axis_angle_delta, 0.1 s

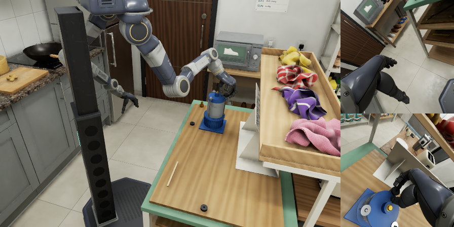R 594 -165 1030, -1 0 -100, 75 -67 -1, 28, tips 15 25 125, 24 68 125, 6 67 125, -10 41 57, -22 42 51. L 191 289 797, 0 0 -100, -96 -29 0, 96, tips 15 12 123, 21 -106 124, 4 -106 125, -13 -107 122, -28 -104 102. Base. Camera -230 -1092 1655, 39 75 -53, 89 -45 2

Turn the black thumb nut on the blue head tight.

right position: 0.0 -0.1 0.0; rotation: 0.00 -0.01 1.00 27.0; gripper: 2.9; thumb: 0.0 0.0 0.0; index: 0.0 0.0 0.0; middle: 0.0 0.0 0.0; ring: 0.0 0.0 0.2; little: 0.1 -0.1 0.1
left position: 0.0 0.0 0.0
base: 0.0 0.0 0.0
